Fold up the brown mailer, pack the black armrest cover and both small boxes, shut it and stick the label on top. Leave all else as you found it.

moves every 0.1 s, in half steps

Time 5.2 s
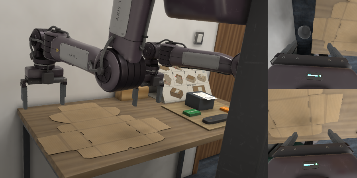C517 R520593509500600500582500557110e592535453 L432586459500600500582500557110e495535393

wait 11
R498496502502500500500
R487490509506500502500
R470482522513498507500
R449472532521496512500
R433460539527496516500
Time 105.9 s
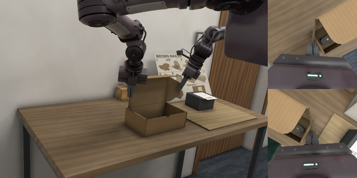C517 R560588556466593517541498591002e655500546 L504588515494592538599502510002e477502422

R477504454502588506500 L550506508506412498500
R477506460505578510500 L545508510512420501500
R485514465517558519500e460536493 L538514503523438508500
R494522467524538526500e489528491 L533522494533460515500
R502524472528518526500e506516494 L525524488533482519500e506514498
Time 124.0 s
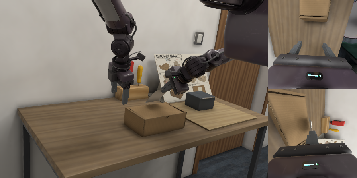C517 R538584534457564563464424553000e638521539 L492584495500595531555525420075e473481410

R502522500
R502522496
R509530485500498500500
R518540475
R520542475
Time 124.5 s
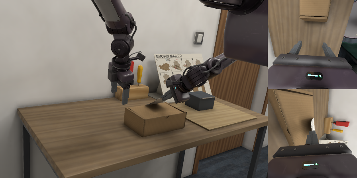C517 R540593530457564563463424553000e633520540 L492584495500595531555525420075e473481410

R518542479
R513538485
R509532491
R506524494
R504516496500500502514
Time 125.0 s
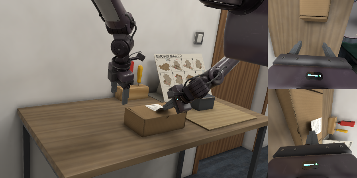C517 R542602528457564563463423553000e628520539 L492584495500595531555525420075e473481410

R504508496
R502502496500500500500
R502500498
hold
hold
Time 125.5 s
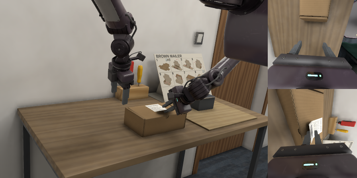C517 R542603528457564563463423553014e627520539 L492584495500595531555525420075e473481410

R504498496
R509492491
R516484481500500500486
R525470468498500500500
R525460462496500498500
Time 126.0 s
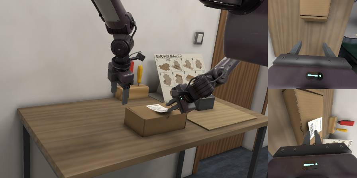C517 R546598522457565562463424554010e628519540 L492584495500595531555525420075e473481410

R512472481490500493500
R496492502483500489500
R491500517481500486500
R492500521481500486500
R488500525479500486500
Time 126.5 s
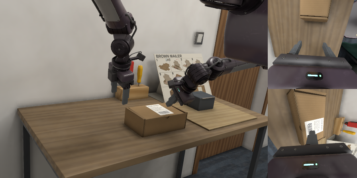C517 R544596524465579550454439565000e645534530 L492584495500595531555525420075e473481410

R484504529479500486500
R488508525481502488500
R497504516
R502500506498502498500
hold
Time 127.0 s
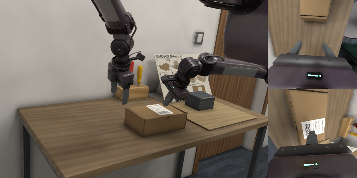C517 R542598528472587541451450571000e646547514 L492584495500595531555525420075e473481410

hold
hold
hold
R502496500 L504498500
hold
R502498498
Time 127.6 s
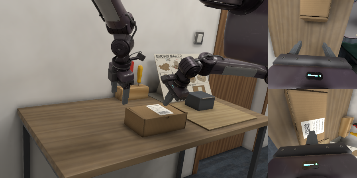C517 R542598528472587542451450571000e646547514 L492584495500595531555525420075e473481411

hold
hold
R502518498
R502536498500502502500
R504540504500504500500
R500532506
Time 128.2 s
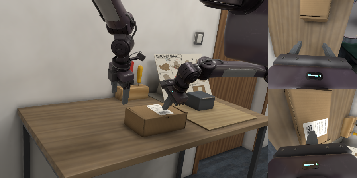C517 R542604529473587542452450572000e645546517 L492584495500595531555525420075e473481411

R500518502
R502502500
R500486506
R493474513
R484480527e480500498
